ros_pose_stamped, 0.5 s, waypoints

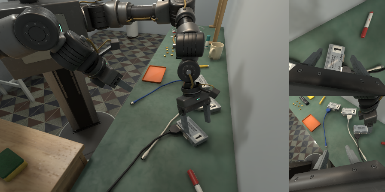R 463 213 220, -13 60 -79, 97 24 2, 54. L 640 419 76, 44 0 -90, 1 -100 0, 89. Camera 904 91 554, -69 31 -66, 44 90 -4
right_pose: {position: {x: 0.4630, y: 0.2133, z: 0.2204}, orientation: {x: -0.579, y: -0.749, z: -0.207, w: 0.247}}
right_gripper: {position: 0.0538}
left_pose: {position: {x: 0.6404, y: 0.4187, z: 0.0756}, orientation: {x: -0.975, y: -0.005, z: -0.224, w: 0.000}}
left_gripper: {position: 0.0895}

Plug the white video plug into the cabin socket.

left_pose: {position: {x: 0.6518, y: 0.4182, z: 0.0517}, orientation: {x: -0.974, y: -0.004, z: -0.225, w: 0.000}}
left_gripper: {position: 0.0855}
